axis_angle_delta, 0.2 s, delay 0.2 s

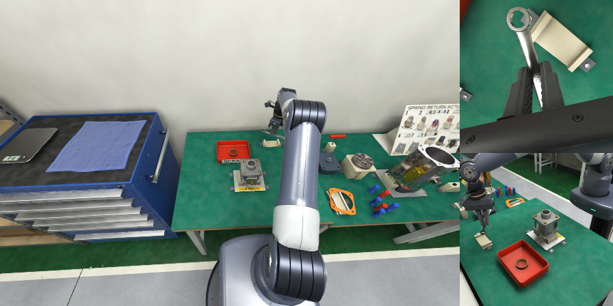R 682 -119 115, 0 9 -100, 80 -59 -5, 12. Base. Head -3 50. Camera 19 149 753, 64 -3 -77, -5 -100 0

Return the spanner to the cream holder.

position: 2.6 -0.2 -6.6; rotation: 0.09 -0.13 0.99 34.0; gripper: 0.0
base: 0.0 0.0 0.0
head: 0.1 -0.1
